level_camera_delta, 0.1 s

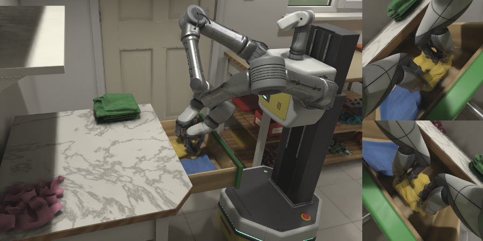R 65 762 1205, 4 100 1, -78 4 -62, 0, tips 18 45 133, 26 60 136, 6 62 135, -11 56 132. L 95 762 1122, 5 100 2, 100 -5 0, 0, tips 17 -44 134, 26 -57 136, 7 -55 136, -12 -52 132. Base. Camera 1457, 2 49 87, 100 -5 0

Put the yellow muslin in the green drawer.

R501501501501500499500t501515494i498489496m501495498r500501500 L500501500500500500500t502479491i496515494m499507497r500500500 B500500500
